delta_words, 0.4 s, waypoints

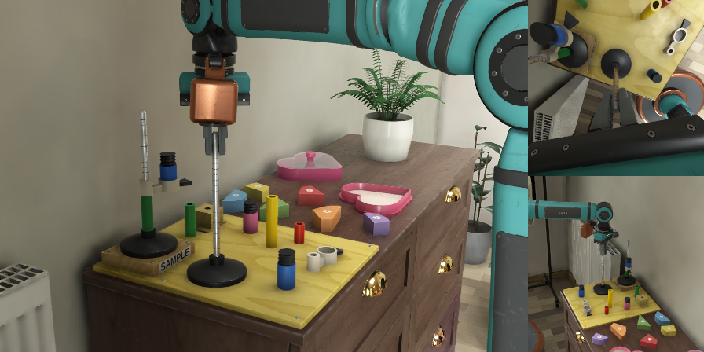R -78 263 1038, 0 100 0, 100 0 9, 11. Camera 493, 0 29 96, 100 -1 0

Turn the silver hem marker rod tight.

R down 3 tipnear 1 cw 60 close 3
